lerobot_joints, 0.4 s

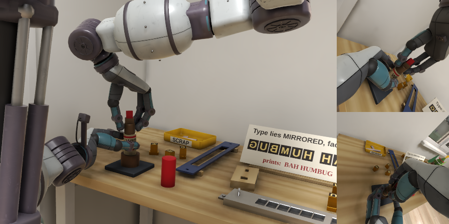R joints 82 1 -104 99 50 -108 142, 517 181 130, 0 0 -100, 75 -66 0, 24, tips 18 31 153, 34 73 153, 11 79 155. L joints -20 0 -1 116 -41 -10 125, 510 181 77, 83 -53 -17, -53 -85 1, 32, tips 21 -31 152, 32 -83 156, 6 -85 155. Torso joints 568. Base. Camera -330 -309 366, 90 40 -20, 41 -91 5
{"right_j1.pos": 82.3, "right_j2.pos": 1.3, "right_j3.pos": -104.1, "right_j4.pos": 99.0, "right_j5.pos": 50.3, "right_j6.pos": -108.0, "right_j7.pos": 141.6, "right_grip.pos": 20, "right_thumb_x.pos": 18.1, "right_thumb_y.pos": 31.5, "right_thumb_z.pos": 152.7, "right_index_x.pos": 33.5, "right_index_y.pos": 72.6, "right_index_z.pos": 153.4, "right_middle_x.pos": 11.0, "right_middle_y.pos": 79.1, "right_middle_z.pos": 155.3, "left_j1.pos": -20.0, "left_j2.pos": -0.1, "left_j3.pos": -1.3, "left_j4.pos": 116.1, "left_j5.pos": -40.9, "left_j6.pos": -9.5, "left_j7.pos": 125.1, "left_grip.pos": 27, "left_thumb_x.pos": 21.0, "left_thumb_y.pos": -31.3, "left_thumb_z.pos": 152.4, "left_index_x.pos": 31.6, "left_index_y.pos": -83.5, "left_index_z.pos": 155.6, "left_middle_x.pos": 5.6, "left_middle_y.pos": -84.8, "left_middle_z.pos": 155.4, "t1.pos": 568.0, "forward.pos": 0.0, "left.pos": 0.0, "turn_left.pos": 0.0}

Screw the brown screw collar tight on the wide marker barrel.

{"right_j1.pos": 82.9, "right_j2.pos": 1.5, "right_j3.pos": -103.2, "right_j4.pos": 99.8, "right_j5.pos": 51.0, "right_j6.pos": -108.9, "right_j7.pos": 141.4, "right_grip.pos": 38, "right_thumb_x.pos": 20.9, "right_thumb_y.pos": 25.0, "right_thumb_z.pos": 153.6, "right_index_x.pos": 33.6, "right_index_y.pos": 90.0, "right_index_z.pos": 154.5, "right_middle_x.pos": 9.3, "right_middle_y.pos": 89.8, "right_middle_z.pos": 154.5, "left_j1.pos": -20.0, "left_j2.pos": -0.2, "left_j3.pos": -1.3, "left_j4.pos": 116.1, "left_j5.pos": -41.0, "left_j6.pos": -9.5, "left_j7.pos": 125.1, "left_grip.pos": 40, "left_thumb_x.pos": 21.0, "left_thumb_y.pos": -24.2, "left_thumb_z.pos": 153.6, "left_index_x.pos": 29.8, "left_index_y.pos": -92.7, "left_index_z.pos": 154.4, "left_middle_x.pos": 5.6, "left_middle_y.pos": -91.8, "left_middle_z.pos": 154.2, "t1.pos": 568.0, "forward.pos": -0.1, "left.pos": 0.0, "turn_left.pos": 0.0}
